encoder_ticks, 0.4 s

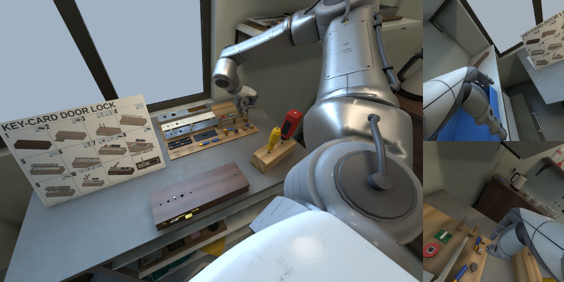R joints 101 83 -124 93 -102 86 -44, 517 -565 130, 1 -7 -100, -30 -95 6, 5, tips 16 35 134, 17 66 135, 7 47 80, -11 43 72. L joints -16 86 59 129 95 -95 32, 405 513 387, 0 0 -100, -100 0 0, 104, tips 9 10 133, 25 -112 135, 7 -113 135, -11 -113 131. Torso joints 641. Base. Head -39 46. Camera 116 -50 581, 54 -44 -72, -63 -78 0
3202,2989,642,3107,889,3025,1543,5,16,35,134,17,66,135,7,47,80,-11,43,72,1867,3026,2716,3510,3127,971,2415,104,9,10,133,25,-112,135,7,-113,135,-11,-113,131,641,0,0,2048,1606,2569

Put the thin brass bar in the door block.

3156,2969,638,2943,902,2971,1407,5,16,35,134,16,67,136,7,47,80,-11,43,72,1868,3026,2717,3510,3128,970,2415,104,9,10,133,25,-112,135,7,-113,135,-11,-113,131,640,0,0,2048,1606,2569
